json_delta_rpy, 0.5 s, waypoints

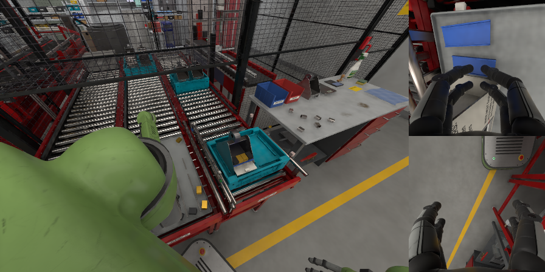R 354 -291 98, 0 0 -100, 0 100 0, 126, tips 18 -74 147, 18 74 147, -18 74 147, -18 -74 147. L 235 698 70, -25 11 -96, 87 -41 -27, 12, tips 18 14 147, 18 -14 147, -18 -15 147, -18 14 147. Base. Head 43 46. Camera 91 57 770, 51 47 -72, 68 -73 0

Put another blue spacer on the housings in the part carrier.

{"right": {"position": {"x": 0.2, "y": 0.3, "z": 0.0}, "rotation": {"roll": 0.1, "pitch": -0.1, "yaw": 0.0}}, "left": {"position": {"x": 0.5, "y": -1.5, "z": -37.6}, "rotation": {"roll": -0.1, "pitch": 0.0, "yaw": 0.0}, "thumb": {"thumb_x": 0.0, "thumb_y": 0.2, "thumb_z": 0.1}, "index": {"index_x": 0.0, "index_y": -0.7, "index_z": 0.3}, "middle": {"middle_x": 0.0, "middle_y": 0.4, "middle_z": 0.2}, "ring": {"ring_x": 0.0, "ring_y": 0.4, "ring_z": 0.1}}, "base": {"forward": -0.1, "left": -0.3, "turn_left": 0.0}}
